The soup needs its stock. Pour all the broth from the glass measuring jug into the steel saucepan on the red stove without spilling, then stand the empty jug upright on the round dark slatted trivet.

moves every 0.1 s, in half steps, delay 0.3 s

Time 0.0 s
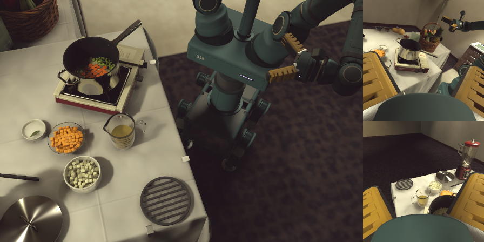C558 R468687509493507401401485506087e549650564 L575679413410507543541482590087e644656471

hold
R499498502 L494502495501496498500
R499492504 L483506486501492498493
R496484507 L471512475503486497500
R496478510 L463514466504480495491
R495470515 L453518459507476492500
R493464520 L441526452508470491491
R490460521 L432532447508466488500
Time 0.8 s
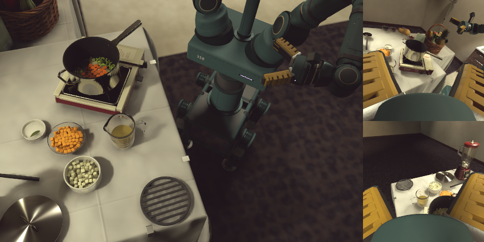C558 R468685510493507401401485506087e549650564 L572680410407508537535481592081e644657469

R490456521 L428536446509464487491
R492456522 L428538451510466488500
R492454525 L429542457512466486491
R490454523 L426546460510466485500
R491460519 L429548465510466485490
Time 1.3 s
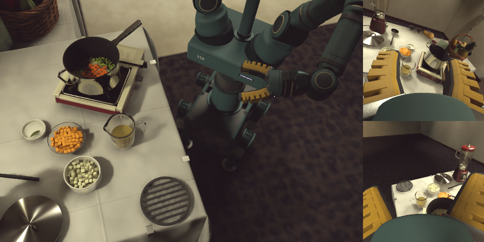C558 R465674515493507401401485506087e551650564 L553689396402516509504471596059e641658464

R493464518e497498495 L427556471512466484500
R494470516 L429558478512468484491
R495476512 L429560484510468482500
R496484507 L430562492510468482490
R498492506 L431568501510468482500
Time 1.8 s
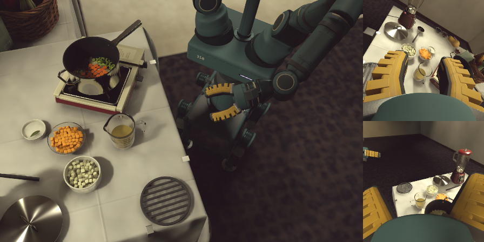C558 R463663521493507401401485506087e551650564 L533702386406530482471463588039e633661456

L431572506509466481491
L432574515509466481500
L437574524507468482500
R500500500 L440580533506468481500
L443580538506466481500
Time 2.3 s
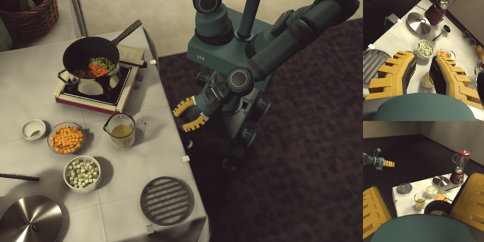C558 R463660523493507401401485506087e550650564 L514720385421547460441462571022e619664449

L445578548504466483500e409524498
L451576553502468483500
L459574560502466483500
L468572562500466484500
L472568566498466487500
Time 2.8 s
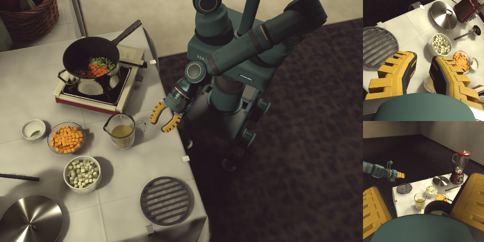C558 R463660523493507401401485506087e550650564 L498742396446561442417471547021e599671444

L475564568495466488500
L485556566494466489500
L492552564492464491500
L496548565491464492500
L499542562490464496500
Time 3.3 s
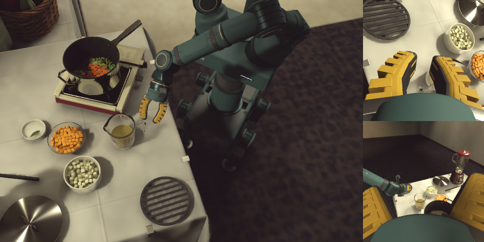C558 R463660523493507401401485506087e550650564 L490761413475565428403483519021e574679449

L501540559490464496500
L504538556491466498500
L492534546492472501500
L471534536493482502500
L462528520496492502500
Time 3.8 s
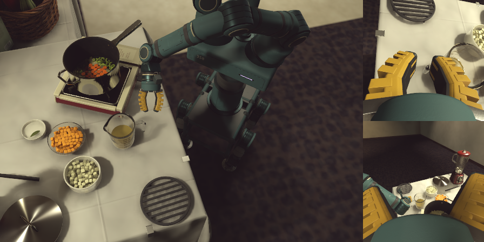C558 R463660523493507401401485506087e550650564 L490773430504559419402488486021e554690460

L467520511
L480510504
L493504502500500500500
hold
hold
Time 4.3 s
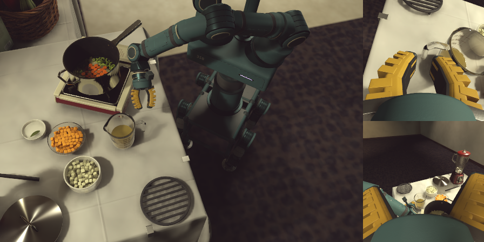C558 R463660523493507401401485506087e550650564 L483780438513555418404486475021e543702467

L500502497
L500510494
L498524490
L497540482
L498550475500498500500
L501546469
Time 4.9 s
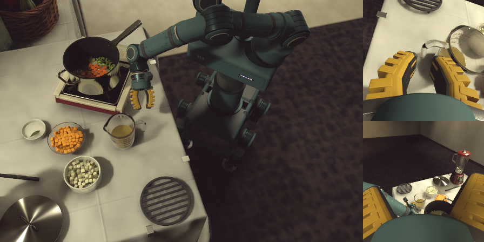C558 R463659523493507401401485506087e550650564 L483781437514555418404486475021e542703468

L502534467
L503524469
L502516473
L504510477
L506508478
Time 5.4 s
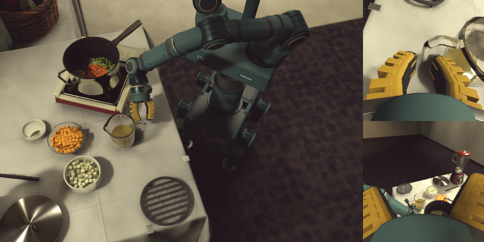C558 R463660523493507401401485506087e550650564 L482792430515555418405486474021e540712465

L509506481
L507502485
L505500491
hold
hold
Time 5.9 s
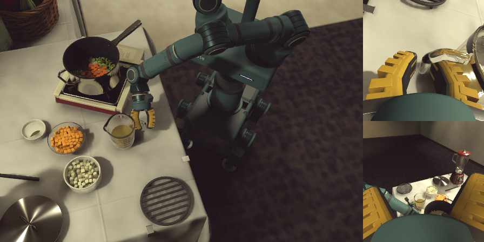C558 R463660523493507401401485506087e550650564 L484796424514555418405486474021e541714462

L500500500500500500478
hold
hold
hold
hold
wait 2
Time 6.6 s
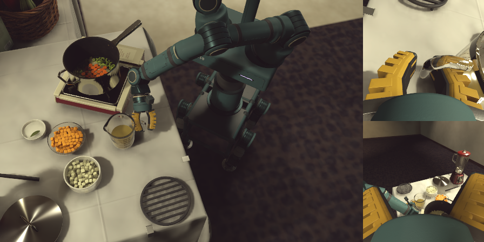C558 R463660523493507401401485506087e550650564 L484796422514555418405486474021e542714461

hold
L501494498
L501484498499500504500
L498468499496500510500
L499454502494500513500
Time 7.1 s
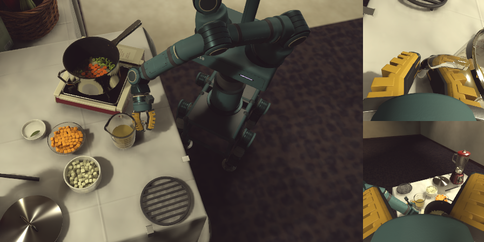C558 R463660523493507401401485506087e550650564 L484795423514555418405486474010e541714461

L497438503495500515500
L496422502495504515500
L496418502496514510500
L496422502499526507500
L493432502499530504500
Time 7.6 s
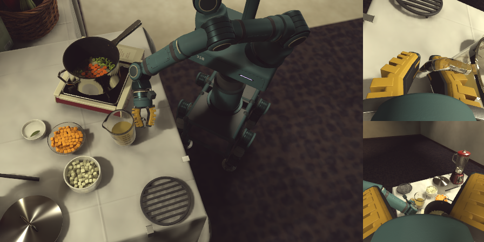C558 R463660523493507401401485506087e550650564 L484787422510554417406479475011e544706461

L493444502499532504500
L495454503499532504500
L496458502499530504500
L496464502500530503500
L494464500502532504500
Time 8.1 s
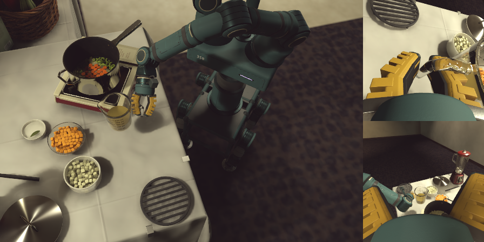C558 R463660523493507401401485506087e550650564 L483768423489554416403476497011e554690460

L493466502500532503500
L493466502500530500500
L493468502501530498500
L493470502498530499500
L493470502497530497500
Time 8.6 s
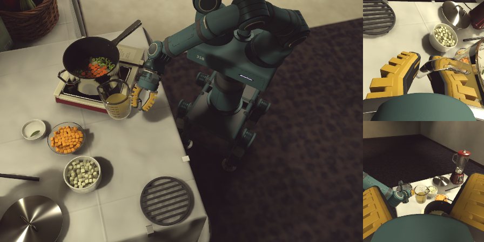C558 R463660523493507401401485506087e550650564 L481759423465553423406476526011e565680458

L492472503498530496500
L489472504498530496500
L489472504497528495500
L487472502495528493500
L487472502495528493500
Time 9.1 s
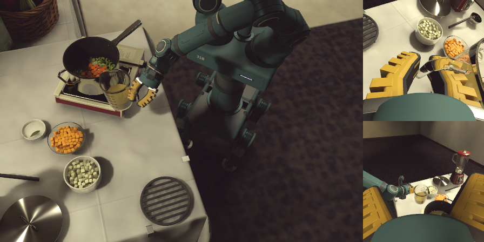C558 R463660523493507401401485506087e550650564 L479751423447555435417484553011e573675456

L487474502494526495500
L486476504494522495500
L483478504495520496500
L480478504498516499500
L480482504500510500500
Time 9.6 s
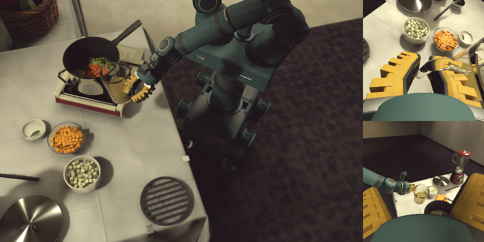C558 R463660523493507401401485506087e550650564 L475745424436556447433495574011e577672456

L483486504
L492490503
hold
L502496501503502503500
hold
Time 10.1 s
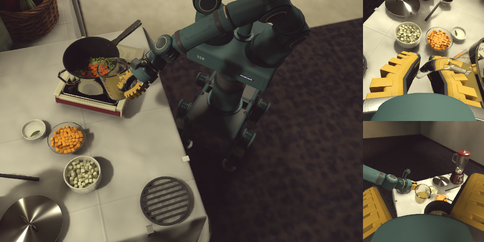C558 R463660523493507401401485506087e550650564 L470741425432556452443500582011e576672457

hold
L499490504500500500500
L495484509497498497500
L490474515492498493500
L486466519487498491500
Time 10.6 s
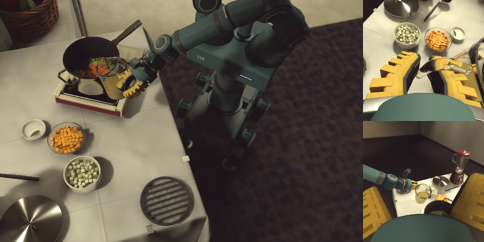C558 R463660523493507401401485506087e550650564 L470741425432556453443500582011e576672457

L481454526481496489500
L478448531476496485500
L478452531476496482500
L478460529476494482500
L481468526475496483500
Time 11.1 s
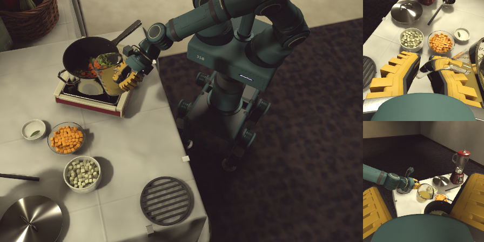C558 R463660523493507401401485506087e550650564 L467733429438555444442516580011e573670464

L483474522476498485500
L487478518481498486500
L488482516482500487500
L490484515484500488500
L491486513485500490500
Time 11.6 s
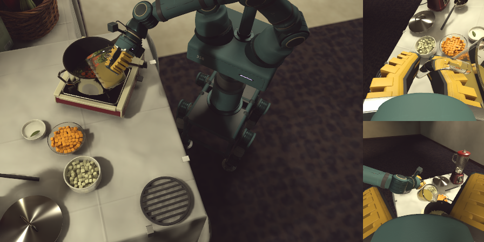C558 R463660523493507401401485506087e550650564 L461724436450549429446546570011e565671474

L491488513487500491500
L493488515487500491500
L493488515485500490500
L491488513485500490500
L491488513488500490500
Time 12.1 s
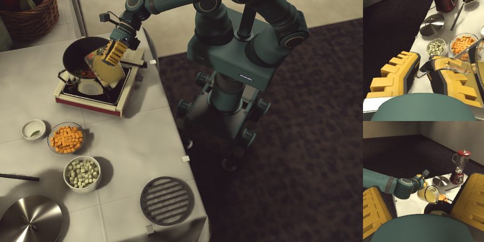C558 R463660523493507401401485506087e550650564 L458720440456543421452564561011e559673479

L490488515486500488500
L491488513485500490500
L490490515485500490500
L488490516485500490500
L490490515485498490500
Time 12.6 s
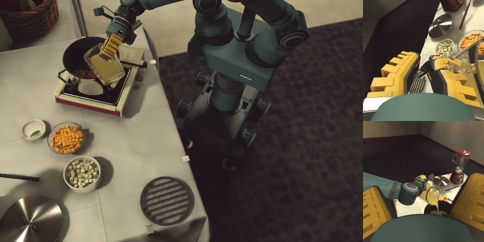C558 R463660523493507401401485506087e550650564 L455718444461535415460577550011e555676484

L488492516485500490500
L488490516485500490500
L490490515484500488500
L490490518484500488500
L489490519485500490500
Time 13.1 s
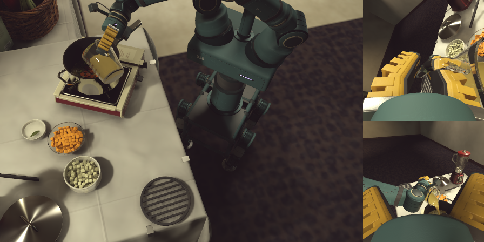C558 R463660523493507401401485506087e550650564 L452716448464526410469587538010e551680489

L487490518485500490500
L488490516484500488500
L487492518485500487500
L486492519485500487500
L485492521482500487500
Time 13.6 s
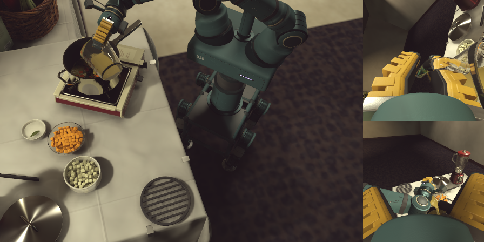C558 R463660523493507401401485506087e550650564 L449714452467516407478595524010e546684494

L483492522478500486500
L482492524478500483500
L481494526479500485500
L483494522482500487500
L488496516487500491500
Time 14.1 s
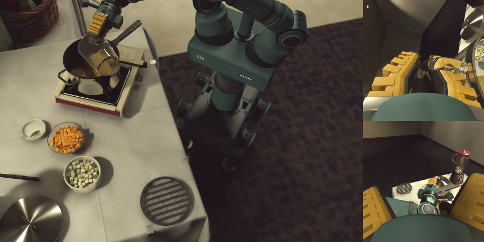C558 R463660523493507401401485506087e550650564 L444712458469504405491599508010e542690499

L494498510491500495500
L498498506494500495500
hold
hold
hold
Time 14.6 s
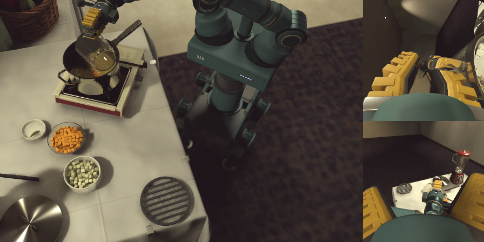C558 R463660523493507401401485506087e550650564 L440711463469494405501600493010e538696504

L500498500498500499500
hold
hold
L501498498497500500500
hold
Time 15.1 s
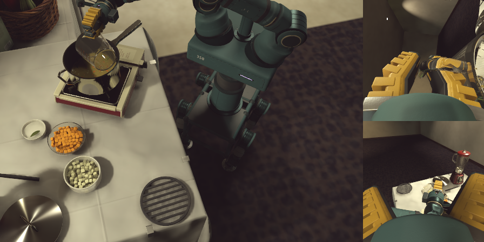C558 R463660523493507401401485506087e550650564 L440711463469494405503600492010e538697504

hold
hold
hold
hold
hold
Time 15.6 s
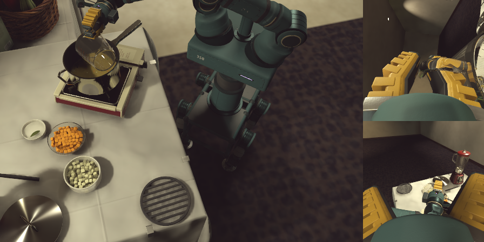C558 R463660523493507401401485506087e550650564 L440711463469493405503600491010e538697504

hold
hold
hold
hold
hold
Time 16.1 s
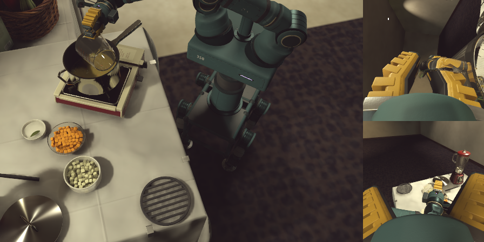C558 R463660523493507401401485506087e550650564 L440711463469493405503600491010e538697504

hold
hold
hold
hold
hold
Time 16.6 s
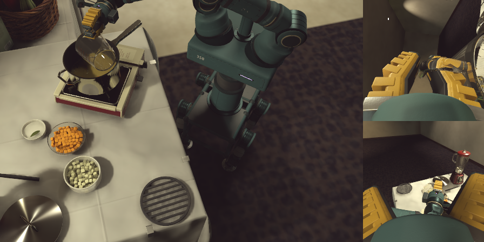C558 R463660523493507401401485506087e550650564 L440711463469493405503600491010e538697504

hold
hold
hold
hold
hold
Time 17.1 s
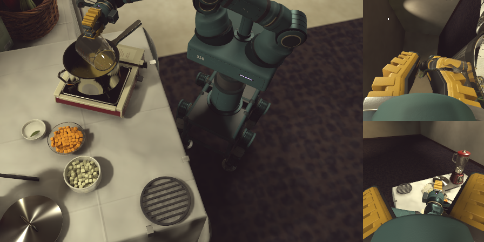C558 R463660523493507401401485506087e550650564 L440711463469493405503600491010e538697504

hold
hold
hold
hold
hold
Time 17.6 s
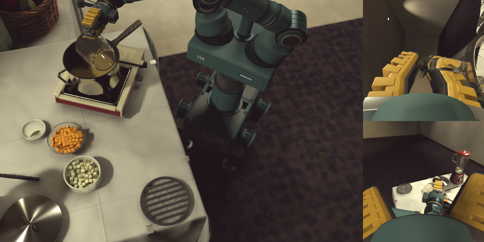C558 R463660523493507401401485506087e550650564 L440711463469493405503600491010e538697504

hold
hold
hold
L504498495503500503500
L509498489506500505500
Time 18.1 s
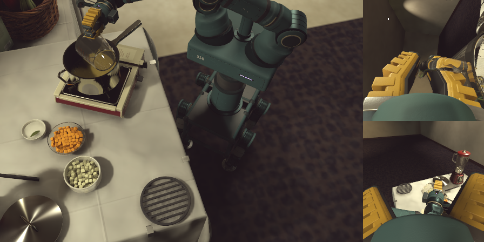C558 R463660523493507401401485506087e550650564 L440711463469493405503600491010e538697504

L516500482513500509500e514476493
L521502476519500514500
L525502471524500518500
L526506467527500521500
L527508465529500522500
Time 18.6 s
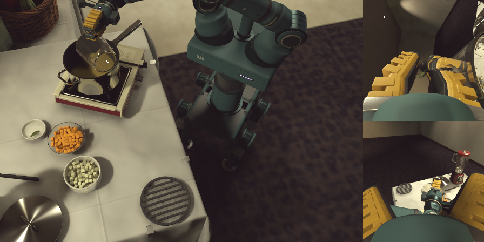C558 R463660523493507401401485506087e550650564 L442712461469497405498600498010e540694503

L526512467530500521500
L527512468530500521500
L526512470529500522500
L523512470530500523500
L522512471530500523500
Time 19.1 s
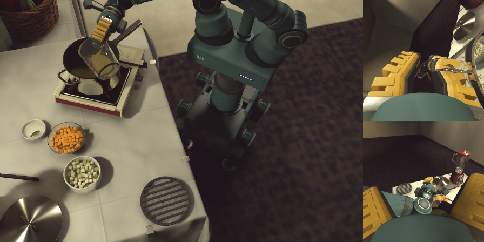C558 R463660523493507401401485506087e550650564 L449714452467515407479595523010e546684495

L525506471529500522500
L529500467529500522500
L535496459529496522500
L541494453529492522500
L543496450529488522500
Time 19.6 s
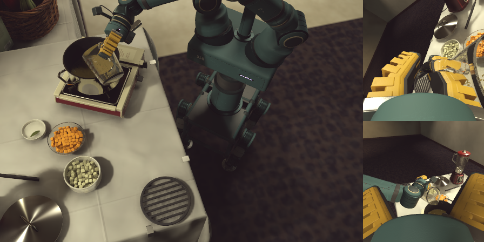C558 R463660523493507401401485506087e550650564 L455718443462533414460578548009e555676485

L544500449526486522500
L547504446524482524500
L549508447523478522500
L549512447520476523500
L549514447517476523500
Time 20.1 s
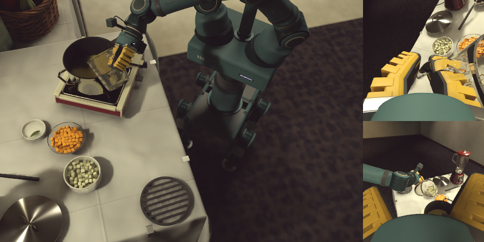C558 R463660523493507401401485506087e550650564 L466718430460546421442554561010e566670474

L547516448516476522500
L549518447516474522500
L550522445513470522500e515498486
L547522448511470520500e509500489
L549526450509470521500
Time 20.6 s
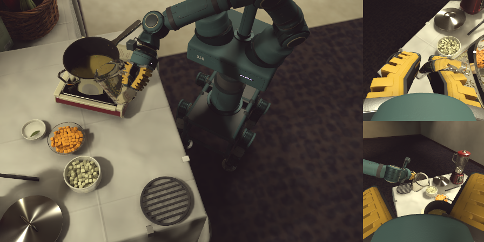C558 R463660523493507401401485506087e550650564 L479722415467553422420529553010e574667467

L549528450509470521500
L549530450507468522500
L545532451506468521500
L546536453504468520500
L544538456501468520500
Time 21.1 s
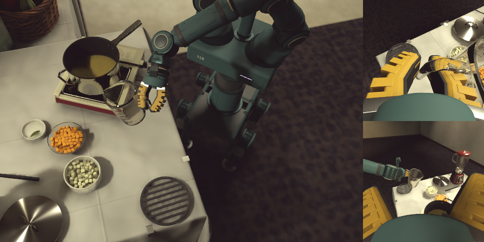C558 R463660523493507401401485506087e550650564 L493729400479555419405507530010e577668463

L545542454500468518500
L543544453500468518500
L543550453500466518500
L546558453498466517500
L543564453497468516500
